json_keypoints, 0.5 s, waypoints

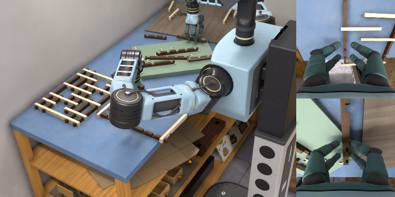R 507 -482 852, -5 0 -100, 2 -100 0, 26, tips 19 -21 131, 19 21 131, -19 21 131, -19 -21 131. L 384 210 921, 8 -5 -100, -1 -100 5, 22, tips 19 19 131, 19 -19 131, -19 -19 131, -19 19 131. Base. Camera -421 1205 1911, 48 -64 -60, -83 -56 -6
{"right": {"points": [512.8, -482.4, 971.5, 506.2, -459.5, 851.7, 507.2, -505.1, 851.6], "thumb": [18.6, -20.9, 131.4], "index": [18.6, 20.9, 131.1], "middle": [-18.6, 20.8, 131.4], "ring": [-18.6, -20.7, 131.2]}, "left": {"points": [373.4, 216.3, 1040.7, 383.3, 189.1, 922.4, 383.7, 231.3, 920.3], "thumb": [18.6, 19.3, 130.6], "index": [18.6, -19.1, 131.3], "middle": [-18.6, -19.1, 131.2], "ring": [-18.6, 19.4, 131.3]}, "base": [0.0, 0.0, 0.000]}

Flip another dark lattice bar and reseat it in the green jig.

{"right": {"points": [512.6, -482.2, 959.6, 506.7, -459.5, 839.7, 507.5, -505.3, 839.7], "thumb": [18.6, -21.5, 131.4], "index": [18.6, 21.0, 131.1], "middle": [-18.6, 20.9, 131.3], "ring": [-18.6, -20.6, 131.2]}, "left": {"points": [373.2, 216.6, 1040.8, 383.1, 189.2, 922.5, 383.5, 231.5, 920.3], "thumb": [18.6, 20.2, 130.6], "index": [18.6, -18.9, 131.3], "middle": [-18.6, -19.0, 131.2], "ring": [-18.6, 19.2, 131.2]}, "base": [0.0, 0.1, 0.000]}
